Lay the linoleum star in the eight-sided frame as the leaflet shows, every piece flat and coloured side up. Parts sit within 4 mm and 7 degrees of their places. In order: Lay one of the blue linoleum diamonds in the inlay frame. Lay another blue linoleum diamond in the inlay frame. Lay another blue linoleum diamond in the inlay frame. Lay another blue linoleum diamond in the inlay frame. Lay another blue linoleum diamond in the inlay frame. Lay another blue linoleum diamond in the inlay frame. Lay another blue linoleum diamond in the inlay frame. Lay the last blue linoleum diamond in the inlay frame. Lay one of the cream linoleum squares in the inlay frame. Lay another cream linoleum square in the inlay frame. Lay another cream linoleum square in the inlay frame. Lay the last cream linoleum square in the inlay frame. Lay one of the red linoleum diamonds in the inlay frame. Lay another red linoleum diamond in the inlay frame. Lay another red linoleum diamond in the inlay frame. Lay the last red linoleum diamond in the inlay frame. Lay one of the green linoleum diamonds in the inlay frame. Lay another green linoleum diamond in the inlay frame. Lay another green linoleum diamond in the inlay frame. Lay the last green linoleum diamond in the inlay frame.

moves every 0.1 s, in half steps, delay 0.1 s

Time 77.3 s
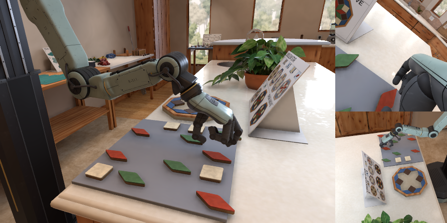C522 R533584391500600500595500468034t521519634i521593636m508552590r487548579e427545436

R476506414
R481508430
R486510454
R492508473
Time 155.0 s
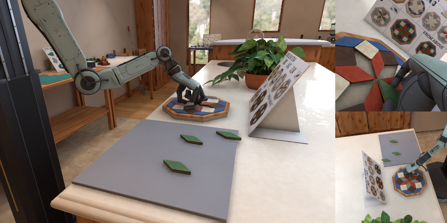C522 R524589495500600500594500467019t522529630i523581631m508554576r487552567e416551469

R499508497t501505498i501495498
R499504497t500502499i500498499
Rt500499500i500501500
hold
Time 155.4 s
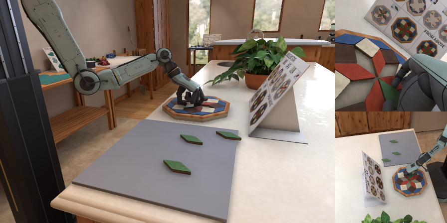C522 R524590495500600500594500467019t522529630i523581631m508554576r487552567e416551468

Rt500498500i500501500
Ri500502500
Rt500498500i500503500
Rt500499500
hold
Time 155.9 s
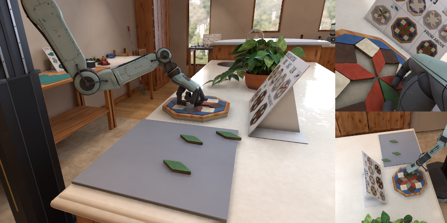C522 R524590495500600500594500467022t522527629i523583631m508554576r487552567e416551468

R500492500
R499484497500498500500t500499500i500501500
R499478486500490500500t500498500i499503500m500499505r500498504
R497478469500484500500i499502500m500498509r500497508
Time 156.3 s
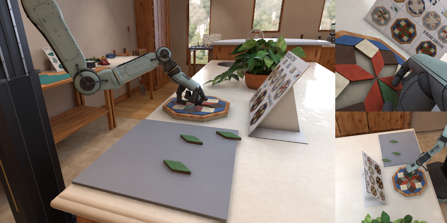C522 R523588494500600500595500468024t522526629i523585631m508554576r487552567e415551468

R496480445500480500500m500498509r500497508
R493486428500476500500t500500499m500499508r500498507
R494490415500476500500m500500505r500499505
R493496408500476500500
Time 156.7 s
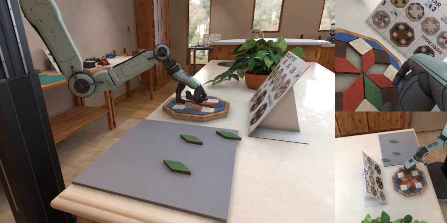C522 R523584483500600500598500482025t522525629i522587631m508552586r487549576e412552463

R492498405500476500500m500501502
R491500404500476500500m500500501
R492498405500476500500m500500501r500500501
R492500405499476502500
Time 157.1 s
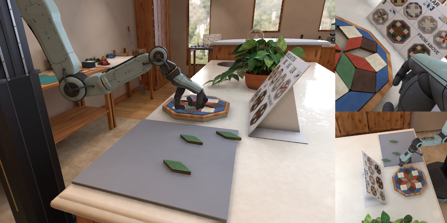C522 R521584462500600500600500501025t522525628i522587631m508553589r487548579e409553456

R492502405499474502500
R492502405500474500500
R492502405498476499500
R491504407498476499500
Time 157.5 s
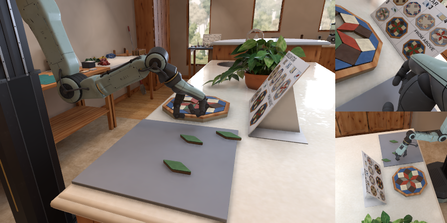C522 R519584441500600500598500521025t522525628i522587631m508552590r487548580e411553449

R495506417500476500500
R493508433499476502500
R495508454499482502500
R498508474500488500500
